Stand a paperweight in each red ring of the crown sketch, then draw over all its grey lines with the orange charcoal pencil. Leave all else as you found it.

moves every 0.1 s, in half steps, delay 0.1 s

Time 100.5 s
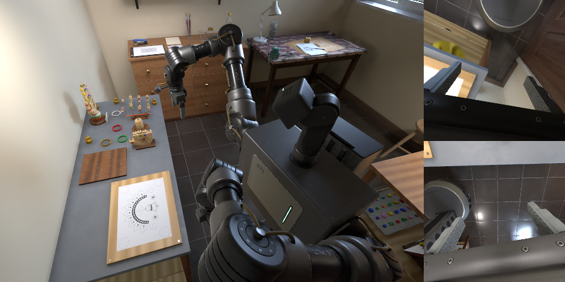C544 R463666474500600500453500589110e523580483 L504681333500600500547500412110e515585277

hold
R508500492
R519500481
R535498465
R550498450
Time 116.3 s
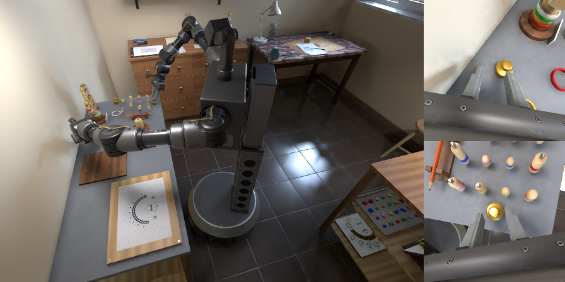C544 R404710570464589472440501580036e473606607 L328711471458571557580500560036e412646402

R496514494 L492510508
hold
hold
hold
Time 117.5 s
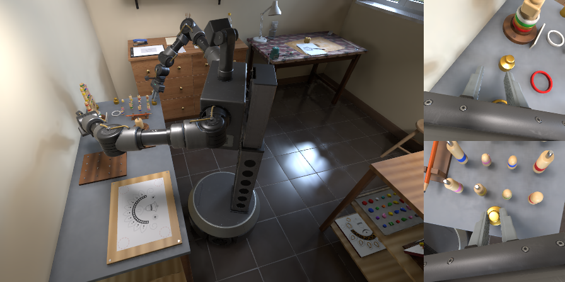C544 R404712569464589472440500580019e472607607 L339703481457571556580500560036e411642398

L502518552
L479540543
L475544535
L479534527
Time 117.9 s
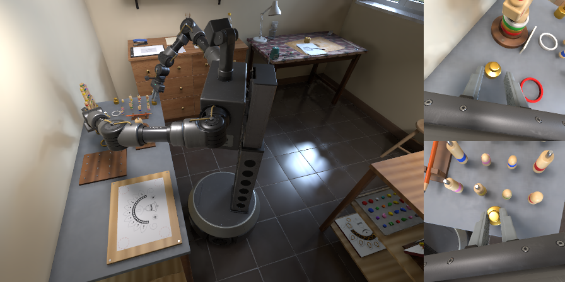C544 R404712569464589472440500580019e472607607 L338707489458571556580500560036e411644406

L485524519
L490516512
hold
hold
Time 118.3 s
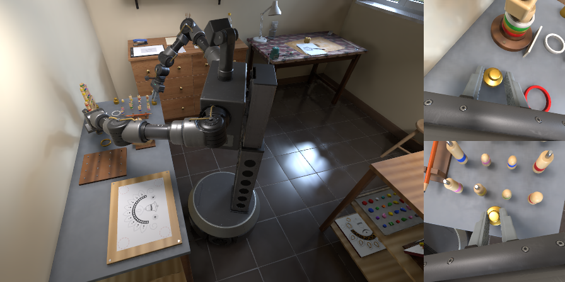C544 R404712569464589472440500580019e472607607 L335712493458571556580500560036e413648416

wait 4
R500498500 L500498498
hold
hold
hold
L502500500500500500464
hold
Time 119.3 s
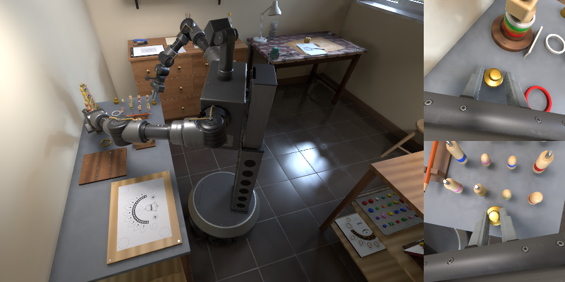C544 R403712569464589472440500580019e472607607 L335712493458571556580500560036e413648416

hold
hold
hold
hold
R500486498 L500490498
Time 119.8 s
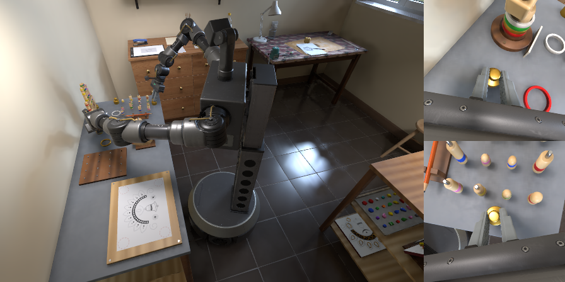C544 R403712569464589472440500580019e472607607 L335712493458571556580500560019e413648416

R500468498 L500474498
R500442498 L500452500
R502416500 L502430500
R502402500 L506416500
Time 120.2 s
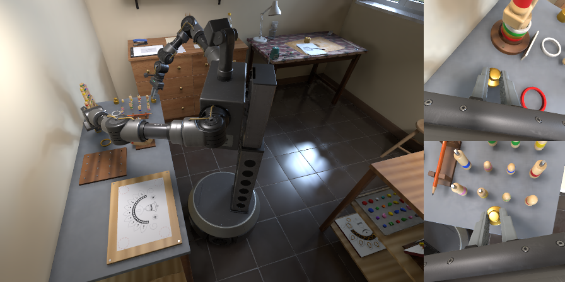C544 R403703569464589472440500580019e475601606 L335705493458571556580500560019e412643415

R502400500 L510412496
R502414498 L526428495
R500432500 L548450492
R500456500 L560474492e498478438
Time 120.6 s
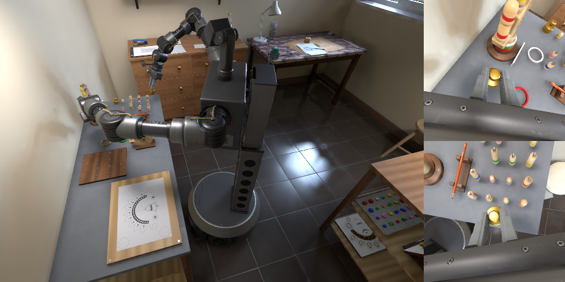C544 R404686569464589472440500580019e481592606 L340691492457571556580500560019e411635407

L554488492
L536498497
L516500499
hold
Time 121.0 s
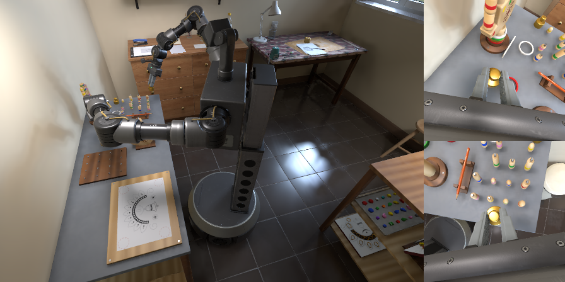C544 R403683569464589472440500580019e482591605 L347689491457571556580500560019e411633401

hold
hold
hold
hold
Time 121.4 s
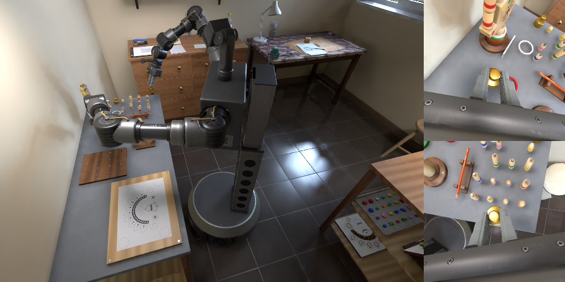C544 R403683569464589472440500580019e482591605 L347689491458571556580500560019e411633401

B500500503
B500500512
B500500526
R500496496 L500498494 B500500539
L500498492 B500500549
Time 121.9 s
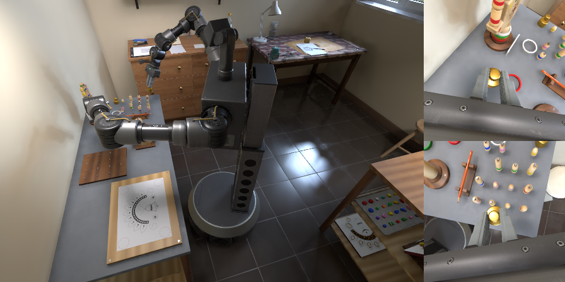C544 R398684563465589470436501577019e473591602 L346689482455571554577500564019e415633393

R500496494 L500498492 B500500559
B500500566
B500500572
R500498498 B500500575
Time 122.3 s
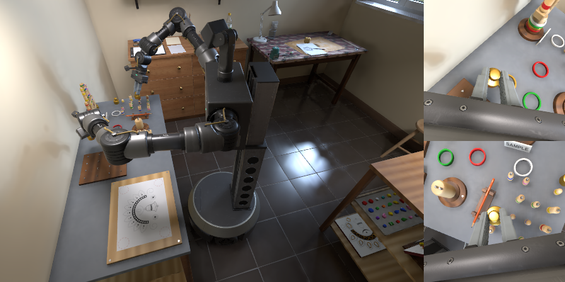C544 R384683540470589465425501566019e454591592 L345690452447571546566500575019e427633377

B500500576
R502496498 B500500573
B500500569
B500500563
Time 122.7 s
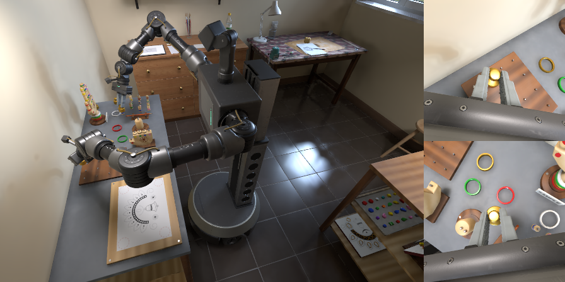C544 R371683505479589460412500547019e428591571 L353690411438571533547500588019e449633355

R502498502 B500500555
B500500544
B500500532
R500498504 L500496504 B500500518
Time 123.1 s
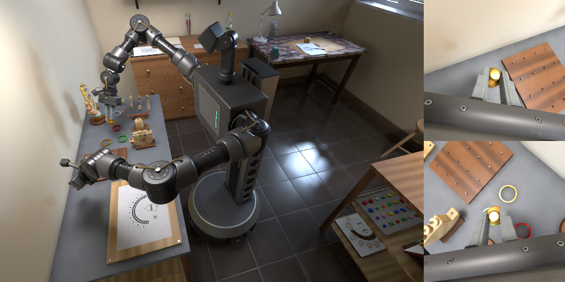C544 R367683477486589457405500531019e411591552 L365690381433571522532500595019e469633343

R500498506 L500496506 B499500508
R500498506 L498498506 B496500509
L500498504 B491500520
L504496498 B485500534
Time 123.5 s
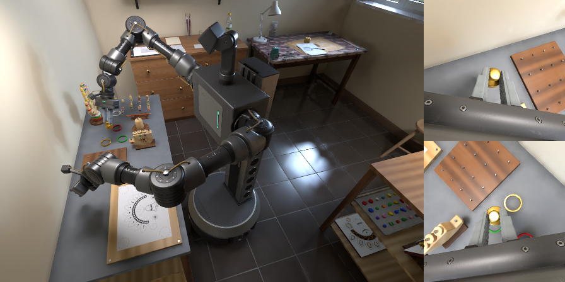C544 R367684471488589456404501527019e408591546 L369690375432571519527500596019e477633341

R508494496 B480499546
R506494496 L508494494 B475499558
B471498565
R502496500 B468498570
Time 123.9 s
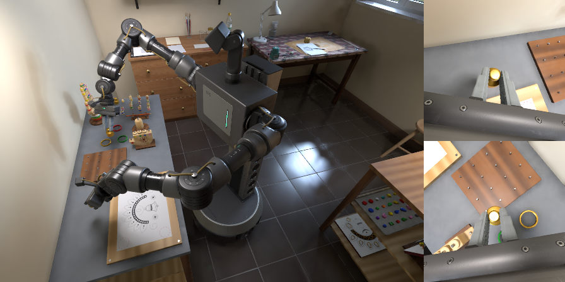C544 R374683454494589455401500515019e405591535 L389690359430571510515500599019e498633339

L504498502 B467498574
B467498575
R502498500 L502498500 B467498575
B468498572
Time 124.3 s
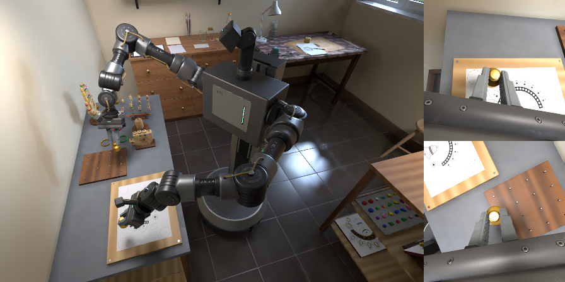C544 R395683424505589455401500490019e405591508 L433690336430571493490500599019e549633345

B471498566
B473498559
B478499548
R498498502 L498498502 B483499536
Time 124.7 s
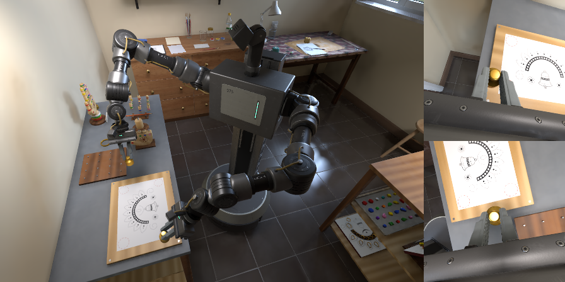C544 R414683407513589456404500472019e408591494 L467689327432571481472500596019e574633354

R496500504 B489499525
L496500500 B495500512
R496500502 L494500502
hold
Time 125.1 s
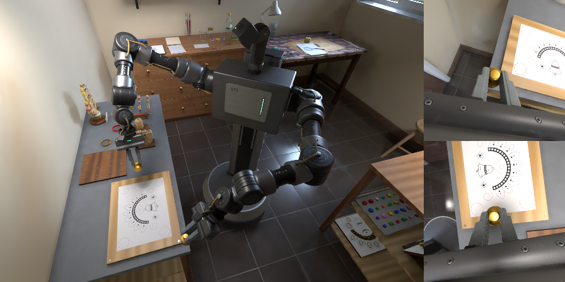C544 R423683401516589457406500465019e411591487 L482689325434571475465500594019e587633361

hold
R502496502 L504496500
hold
hold
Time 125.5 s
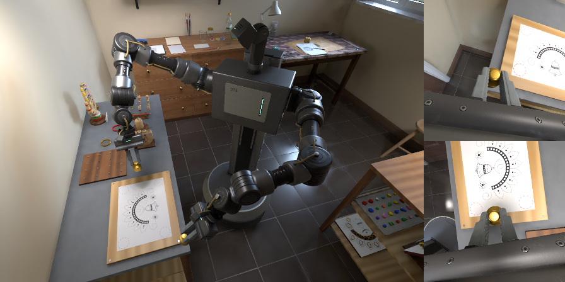C544 R422683401516589457406500465019e410591487 L481690325434571475465500594019e586633361

hold
R518508499 L484496511
R540520499500498500500 L469492523500502500500
R568532498500496500500 L445488540500504500500
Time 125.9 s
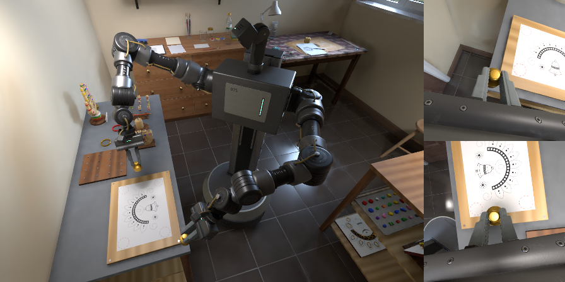C544 R423684401516589457406500465019e410591487 L481689325434571475465500594019e586633361

R584542497500496500500 L428492548500504500500
R578558497500496500500 L416508557500504500500
R560572500500496500500 L418526555500504502500
R532568501 L435550544500504502500
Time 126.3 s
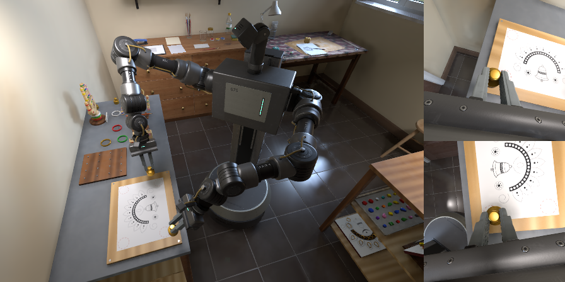C544 R438692400517589458407500463019e412593478 L468689334434571477468500595019e574633365

R512552502 L455564530498504500500
R502526500 L481562517
L494544506
R502498502 L502522502500500502500
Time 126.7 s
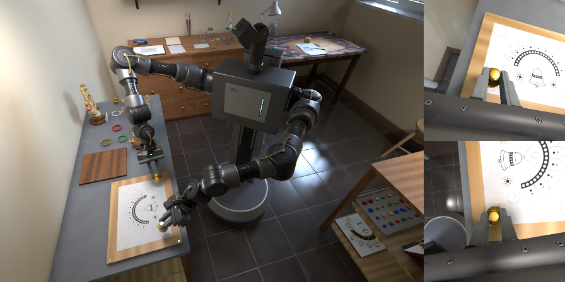C544 R441704400518589458408500462019e411599472 L457701341433571479470500595019e564641370

hold
hold
hold
hold
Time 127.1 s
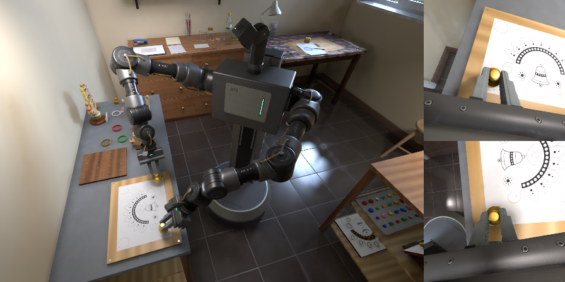C544 R442704400518589458408500462019e411599472 L457704341433571479470500595019e564642370

hold
L502498500
R500498502
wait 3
R502510500 L502510500
R502522500 L502520500
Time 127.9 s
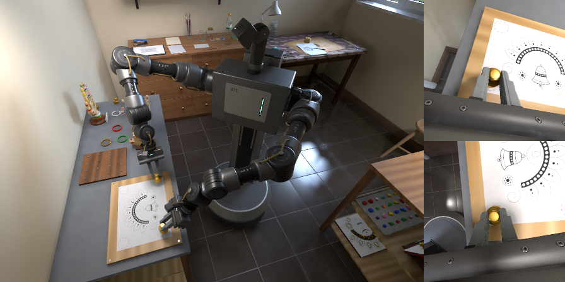C544 R442704400517589458408500462019e411600472 L458704341433571479470500595019e564643370

R502526500 L500526500
R500520500 L500522500
R500512502 L500512502
R500506500500500500523 L502504502500500500523
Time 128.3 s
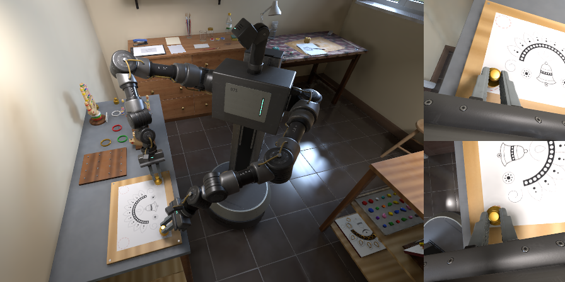C544 R442709400518589458408500462019e410603470 L457709341433571479470500595019e563646371

L500500502
hold
hold
hold
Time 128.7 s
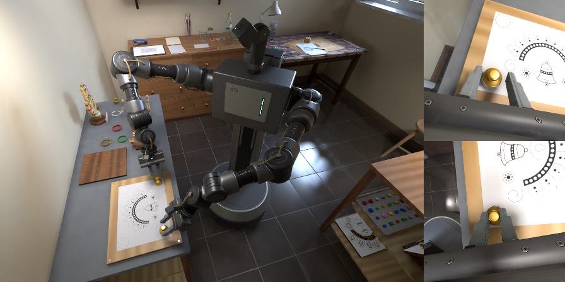C544 R442709400518589458408500462019e410603470 L457709341433571479470500595042e563646371

L502500500
hold
hold
hold
hold
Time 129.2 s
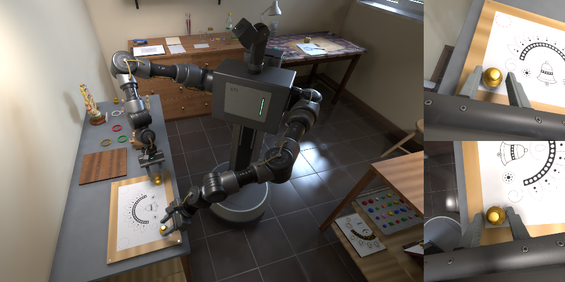C544 R442709400518589458408500462042e410603470 L458709341433571479470500595042e563646371

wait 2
R496482510 L512486504
R493462522 L526472507
R483438539500500502500 L542454513
R474424555504498504500 L551446518
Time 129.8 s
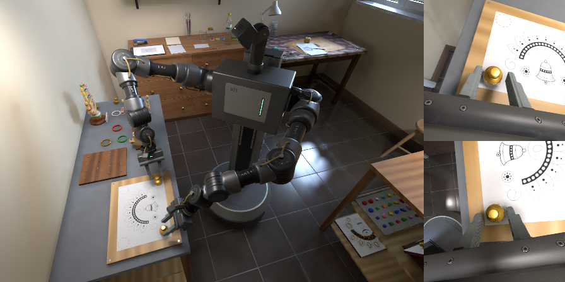C544 R441706402518589458408500462042e410601473 L460707341433571479470500595042e566644369

R462420567508496508500 L547452516
R453426580512494510500 L532464511
R447432588514494512500 L516482505
R443436594514494514500
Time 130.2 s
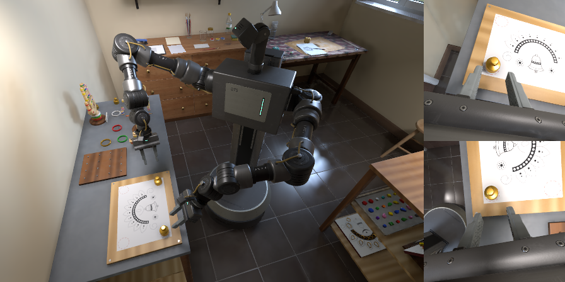C544 R434691414515591462409498460042e410591490 L468698344433571479470500595042e576639364

R439446598514494514500
R437458602516494513500
R435476604516494511500
R434488608516494511500
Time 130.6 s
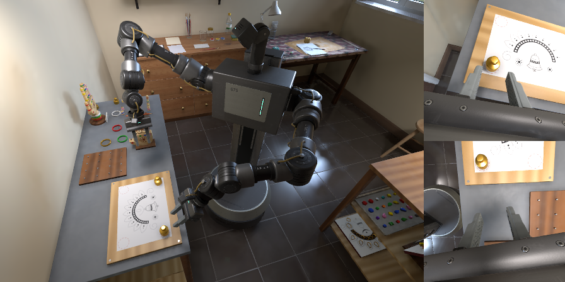C544 R423680433508595471411494455042e412585509 L469697345433571479470500595042e577638364

R432496610516494511500
R432498612516492511500 L500500500
R432500612516492511500
R432500610516494511500
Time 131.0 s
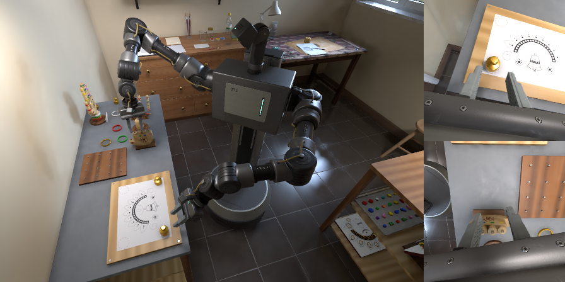C544 R408679457502598482414492450042e414587529 L469697345433571479470500595042e577638364

R432502610516494511500
R432502612516494511500e526490551
R432500612516494511500e529484543
R430498612516494513500e529482537
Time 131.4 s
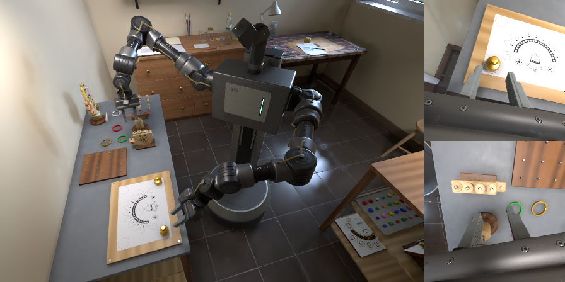C544 R397679476496599490416492446042e417588538 L469697345433571479470500595042e577638364

R432498612516494511500
R432498612516494511500
R432500612516494511500
R430500612516494511500
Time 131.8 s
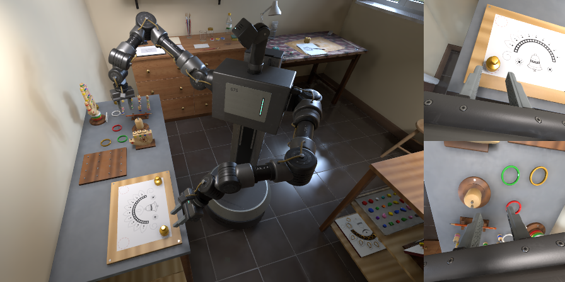C544 R384679497490599500419492442042e422585545 L469697345433571479470500595042e577638364

R430498614518494509500
R432498612518494509500
R432502610516494511500
R432506610516494511500
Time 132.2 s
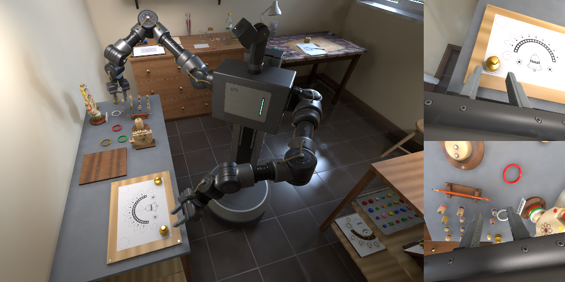C544 R371679519483598510422493438042e425584548 L469697345433571479470500595042e577638364

R432514610518494511500
R434522610518492509500
R436532606518492509500
R435540602518494509500
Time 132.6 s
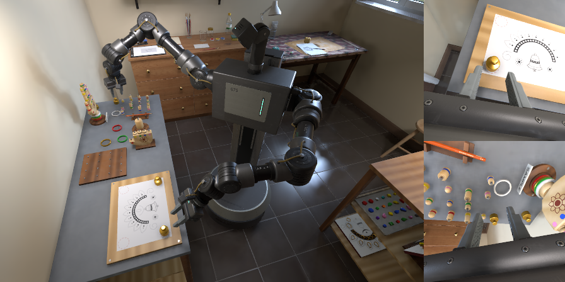C544 R356683542476595521426496433042e423588550 L469697345433571479470500595042e577638364

R439546598516494509500
R445548590516494509500
R458540571512496508500
R472526549510498506500
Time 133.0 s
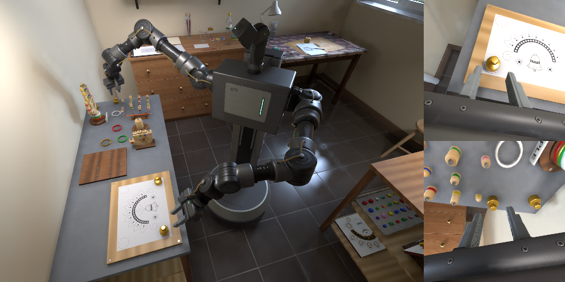C544 R346691559471591528429499430042e419595550 L469697345433571479470500595042e577638364

R483512527
hold
hold
hold
